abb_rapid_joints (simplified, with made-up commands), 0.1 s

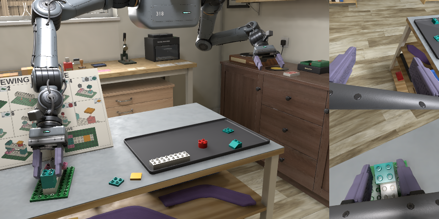R joints 64 67 -107 66 -6 -8 -72, 582 -631 65, 67 -19 -72, -27 -96 0, 44. L joints -43 9 55 135 -66 -5 -146, 295 395 202, 82 -27 -51, -34 -94 -5, 94. Torso joints 655. Base. Camera 1356 -631 471, -86 39 -32, 42 91 -3
T_ROB_R: MoveAbsJ [63.7,67.1,-107.4,66.0,-5.8,-8.0,-72.1], v10, fine, tool0;
T_ROB_R: g_MoveTo 43.7;
T_ROB_L: MoveAbsJ [-42.8,8.9,54.8,134.8,-66.1,-5.5,-145.7], v10, fine, tool0;
T_ROB_L: g_MoveTo 94.0;
Set_torso [655.2];
Set_base [0.0,0.0,0.0];

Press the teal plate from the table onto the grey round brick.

T_ROB_R: MoveAbsJ [64.5,67.8,-107.2,66.9,-6.7,-8.3,-72.4], v40, fine, tool0;
T_ROB_L: MoveAbsJ [-42.8,8.8,54.7,134.8,-66.1,-5.5,-145.8], v10, fine, tool0;
Set_base [0.0,-0.1,0.0];
